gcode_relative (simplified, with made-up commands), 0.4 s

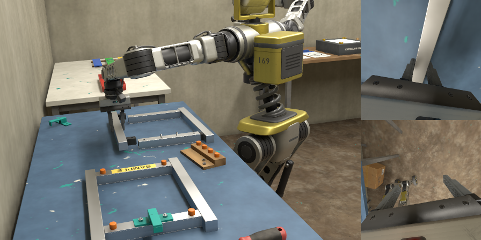R 404 -404 228, 0 0 -100, 0 -100 0, 110. L 342 441 36, -1 -1 -100, 50 87 -1, 30. Base. Camera -911 1279 533, 70 -65 -31, -69 -72 -5

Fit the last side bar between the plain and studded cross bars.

T2 G91 G1 X-1.9 Y-1.6 Z-15.6 A0.0 B0.0 C0.0 S0.4
